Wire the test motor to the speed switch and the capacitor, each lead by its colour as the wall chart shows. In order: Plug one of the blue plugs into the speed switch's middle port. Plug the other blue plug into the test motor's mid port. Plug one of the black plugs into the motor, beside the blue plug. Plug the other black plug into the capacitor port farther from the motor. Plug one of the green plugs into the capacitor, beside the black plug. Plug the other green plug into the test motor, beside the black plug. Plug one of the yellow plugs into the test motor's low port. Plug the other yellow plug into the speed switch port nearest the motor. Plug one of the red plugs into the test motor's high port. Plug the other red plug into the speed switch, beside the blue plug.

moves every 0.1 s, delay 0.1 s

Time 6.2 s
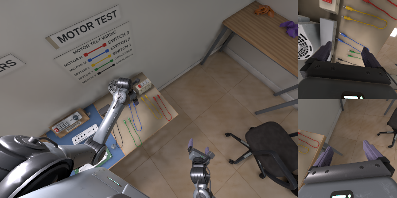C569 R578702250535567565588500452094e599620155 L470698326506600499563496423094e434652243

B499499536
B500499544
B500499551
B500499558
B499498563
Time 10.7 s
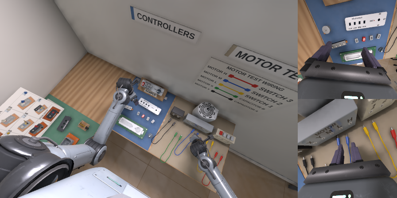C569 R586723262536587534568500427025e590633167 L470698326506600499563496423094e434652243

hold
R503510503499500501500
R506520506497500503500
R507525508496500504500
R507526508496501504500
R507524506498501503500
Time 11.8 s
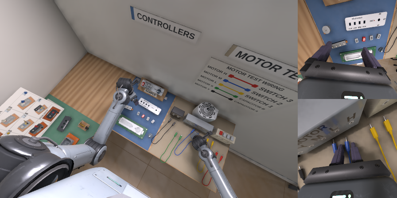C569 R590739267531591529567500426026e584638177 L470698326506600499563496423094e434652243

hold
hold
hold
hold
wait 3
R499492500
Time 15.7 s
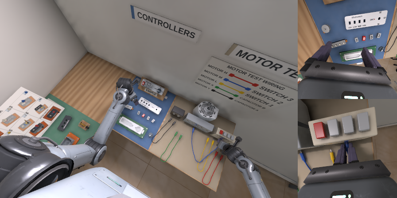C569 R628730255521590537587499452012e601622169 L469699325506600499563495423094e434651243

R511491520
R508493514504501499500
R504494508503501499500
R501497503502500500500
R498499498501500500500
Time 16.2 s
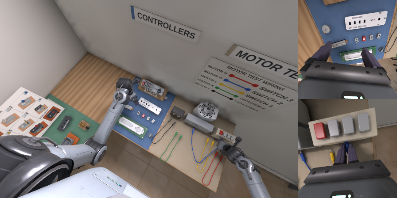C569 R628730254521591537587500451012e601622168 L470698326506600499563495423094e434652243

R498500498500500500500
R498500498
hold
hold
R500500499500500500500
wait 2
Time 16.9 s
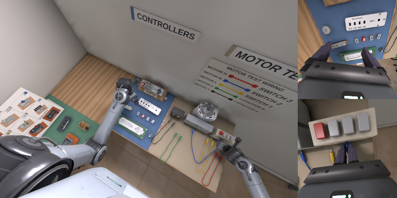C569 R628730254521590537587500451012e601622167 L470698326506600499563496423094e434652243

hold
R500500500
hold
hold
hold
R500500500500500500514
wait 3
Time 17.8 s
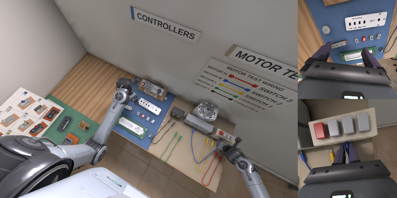C569 R628730254521590537587500451026e601622167 L470698326506600499563496423094e434652243

R499498499
R497489497
R492482496
R478483502501499500500
R462489510502499500500
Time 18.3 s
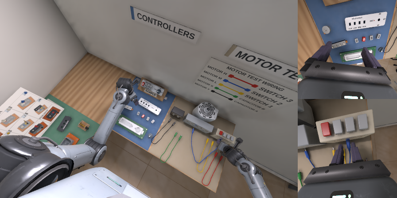C569 R623724254521590538587500451026e602619163 L470699326506600499563495423094e434652243

R452496516502498499500
R450500518502498499500
R450501518502498499500
R451501518503498499500
R455501516503498499500
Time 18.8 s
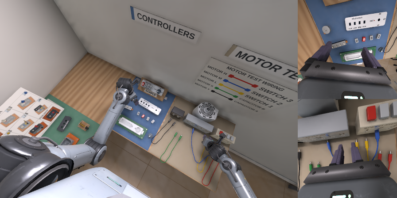C569 R596723263521588542589500455026e597626165 L470698326506600499563496423094e434652243

R462501514
R472501510501499499500
R480500508
R489500504
hold
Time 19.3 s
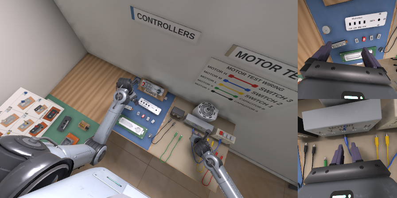C569 R582724268522587544590500456026e592631169 L470698326506600499563496423094e434652243

hold
hold
hold
R501509503498497501500
R503519507496495502500
R504524511495495502500
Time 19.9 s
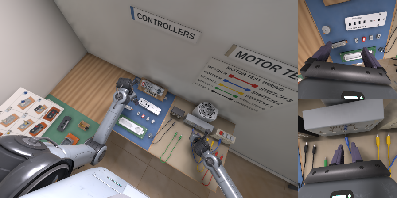C569 R583728270519588543591500459026e592632172 L470698326506600499563496423094e434652243

R504525510495496502500
R504522508497497501500
R503517507
R501510504
R501504502
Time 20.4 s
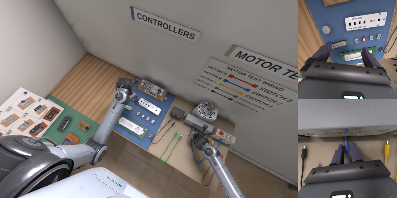C569 R585738274516591539593500464026e588636180 L470698326506600499563496423094e434652243

hold
hold
R500500500500500501475
hold
hold
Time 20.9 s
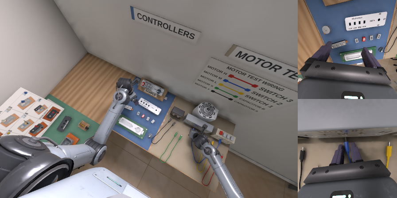C569 R585739274515591539593500464026e588636181 L470698326506600499563496423094e434652243

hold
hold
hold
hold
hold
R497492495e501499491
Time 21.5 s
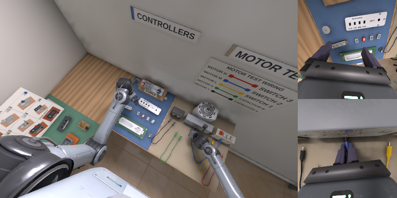C569 R585739274515591539593500464012e588636181 L470698326506600499563496423094e434652243

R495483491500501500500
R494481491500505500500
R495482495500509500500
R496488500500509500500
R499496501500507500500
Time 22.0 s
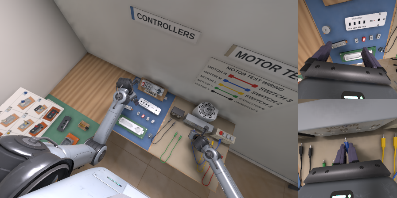C569 R582730271519591537588500453012e589635174 L470699326506600499563496423094e434652243

R500499502
R500500501500501500500
hold
hold
hold
R503500505
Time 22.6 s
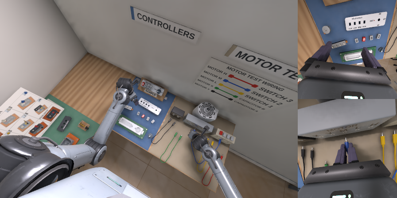C569 R582730271520591537587500451012e588635175 L470699326506600499563496423094e434652243

R505500509
R505499510
R504500508
R505500507
R506499509501501499500
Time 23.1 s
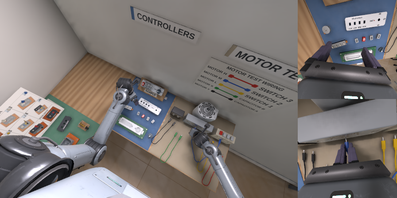C569 R585730275520591536587500451012e588636179 L470699326506600499563496423094e434652243

R507496512502501498500
R507495513503500498500
R508494513504500498500
R509493516
R511492518504501498500
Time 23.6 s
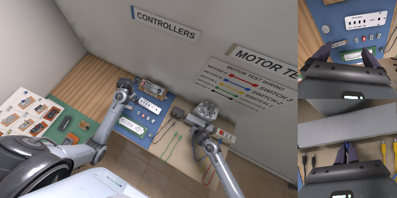C569 R586730278521591537587499451012e588636181 L470699326506600499563495423094e434652243

R512492520505501498500
R512492521
R511492519
R508493513
R504495507503501499500
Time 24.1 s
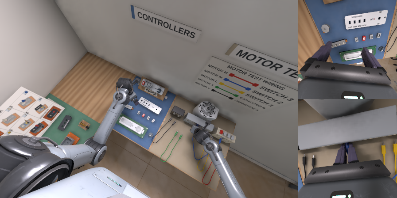C569 R586730279521590537587499451012e588636182 L470699326506600499563495423094e434651243

R501497501501501500500
R498500496500500501500
R497500495
hold
hold
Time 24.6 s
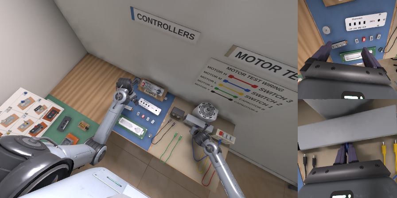C569 R586730278521590538587500451012e588636180 L470698326506600499563496423094e434652243

R499500499500500500500
hold
hold
hold
R500500500
hold
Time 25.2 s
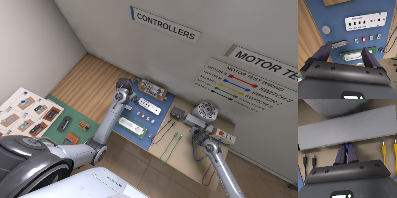C569 R586730279521590538587500451012e588636181 L470699326506600499563496423094e434652243

hold
hold
R500500500500500500514
hold
hold
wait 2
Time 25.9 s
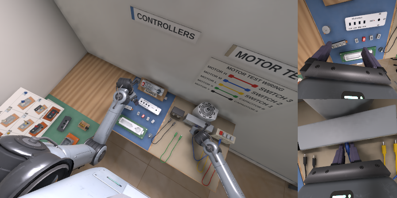C569 R586730279521590538587500451026e588636181 L470699326506600499563496423094e434652243

R499495497
R496486494499500500500
R487483495499502500500
R473485501501505499500
R460491505502508499500
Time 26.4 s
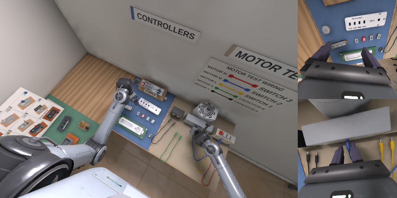C569 R580724277523590537585500448026e588636178 L470699326506600499563495423094e434652243

R453498507502510498500
R452501508502510498500
R452501508502510498500
R457501507502509498500
R462501506502508498500
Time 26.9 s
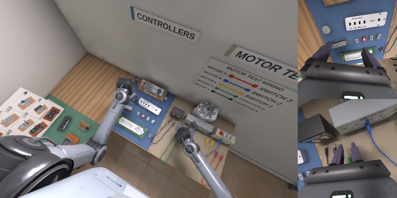C569 R555723281532588535574500433026e578641189 L470699326506600499563496423094e434652243

R470501505502506499500
R478501504501504499500
R487501502501503499500
R494500501
hold
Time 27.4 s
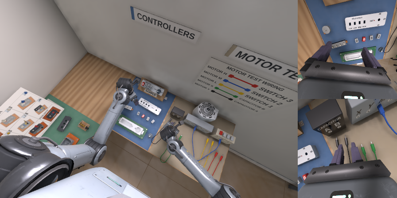C569 R544724283536586535569500428026e574642197 L470699326506600499563496423094e434652243

hold
R500500500
hold
hold
R502509503498499502500
R504519506496498504500
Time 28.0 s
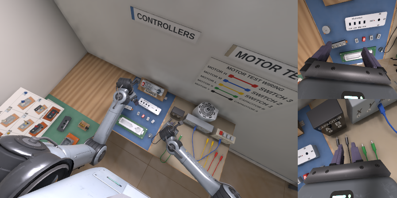C569 R544725284535587534570500428026e572643196 L470699326506600499563496423094e434652243

R505524507496498504500e482508497
R506525508497498504500
R506522507
R505517506499500501500
R503510504
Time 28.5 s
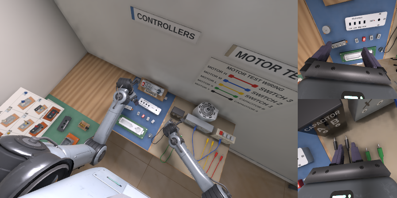C569 R547737287530590530571500430026e565645198 L470699326506600499563496423094e434652243

hold
hold
R500500500500500500475
hold
R500500500
hold
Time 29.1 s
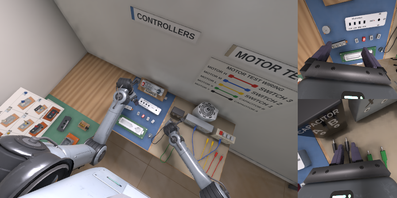C569 R548739288529591530571500430026e564646199 L470699326506600499563496423094e434652243

hold
hold
hold
hold
R500491499
R501482498500499500500
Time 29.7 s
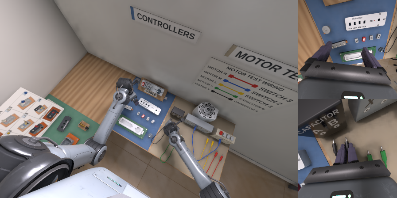C569 R548738288529591530571500430012e565645198 L470699326506600499563496423094e434652243

R512478494500496500500
R524479490500493500500
R535488486500491500500
R540497484500489500500
R539501484500489500500e522490475
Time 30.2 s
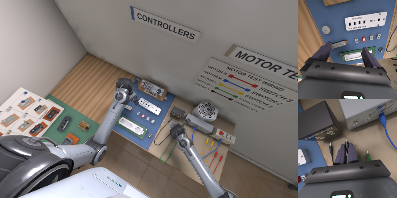C569 R561729282525591534580500440012e578642186 L470699326506600499563495423094e434652243

R534501486500490500500
R524502489500493500500
R518501493500495500500
R509501497
R504500499
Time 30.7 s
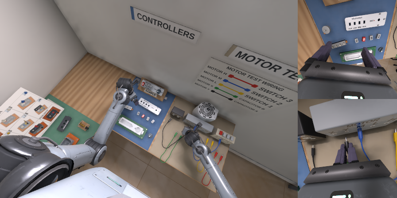C569 R574730276521591537587500451012e585638179 L470699326506600499563495423094e434652243

hold
hold
hold
R502500504
R504500507
R505500509
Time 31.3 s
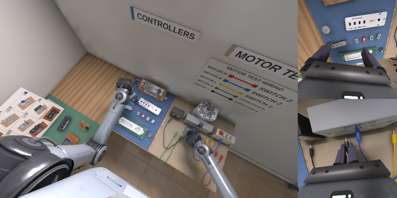C569 R575730277521591537587500451012e585638181 L470699326506600499563496423094e434652243

R504500508
R503500507
R504499508501500499500
R506497511502500499500
R507496511503500499500
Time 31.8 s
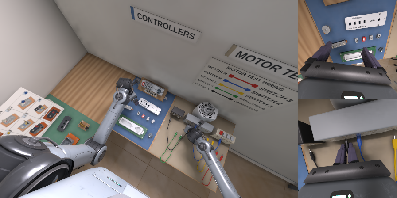C569 R577730281521591537587500451012e584638184 L470699326506600499563496423094e434652243

R508495513
R509493516504500498500
R510492518
R511492520505501498500
R512492520
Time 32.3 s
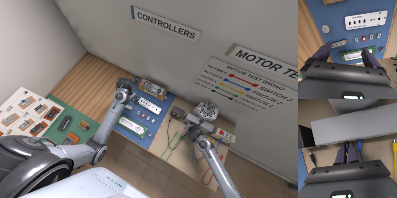C569 R578730283521591537587499452012e584638186 L470699325506600499563495423094e434651243

R511491519
R507493513504501498500
R504495506503501499500
R500497501501500500500
R498500496500500501500
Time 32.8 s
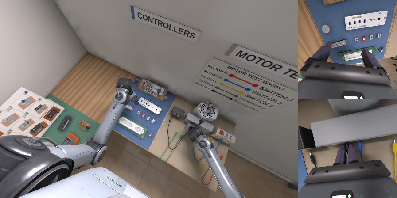C569 R578730283521590537587500451012e584638185 L470699326506600499563496423094e434652243

R497500495
hold
R497500495499500500500
hold
hold
R499500498500500500500
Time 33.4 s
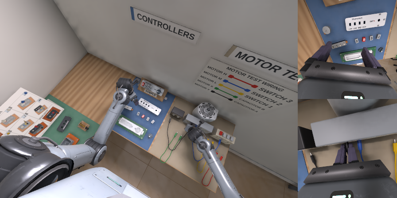C569 R578730283521590538587500451012e584638184 L470699326506600500563496423094e434652243

hold
hold
hold
R500500500
hold
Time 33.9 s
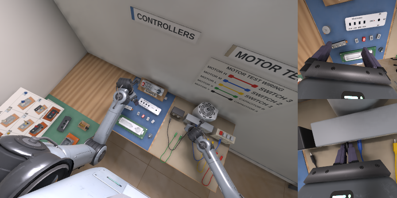C569 R578730283521590538587500451012e584638185 L470699326506600499563496423094e434652243

hold
hold
R500500500500500500514
hold
hold
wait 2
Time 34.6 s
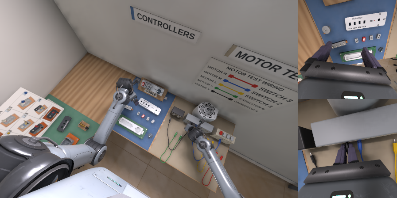C569 R578730283521590537587500451026e584638185 L470699326506600499563496423094e434652243

hold
hold
R498495497
R496487494499500500500
R487483496500501500500
R474485502501504499500
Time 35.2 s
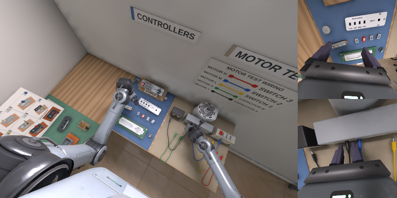C569 R575725282522590537587500450026e585637182 L470699326506600499563495423094e434652243

R462491507502506499500
R455497511503507498500
R454500511503508498500
R454501511503508498500
R458501510502507498500
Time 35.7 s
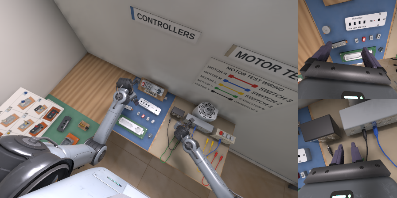C569 R552723287529588538579500439026e577641192 L470699326506600499563496423094e434652243

R463501509502506498500
R471501506502505498500
R479501504501504499500
R487501503
R494500502501501500500
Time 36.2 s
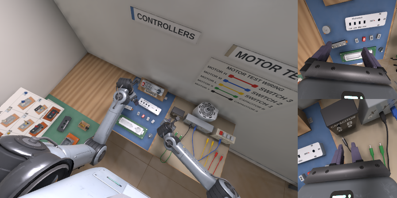C569 R538724290535586538574500432026e569643203 L470699326506600499563496423094e434652243

hold
R500500500500500500500
hold
hold
hold
R501502500499497500500
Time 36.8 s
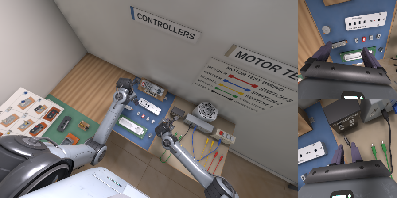C569 R537724290535586538573500432026e569643203 L470699326506600499563496423094e434652243

R501504501499494501500
R503505501498491501500
R503507501497487501500e503501490
R504508502497485502500
R504509501498485502500
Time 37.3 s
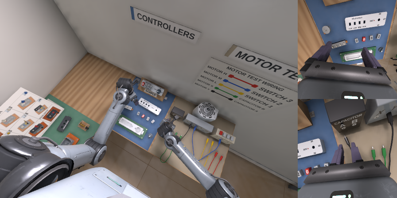C569 R538727291525588540585499448026e570643199 L470699326506600499563496423094e434652243

R504510502498486502500
R504511503498488502500
R503514506498492501500
R503517508
R502517508500499500500
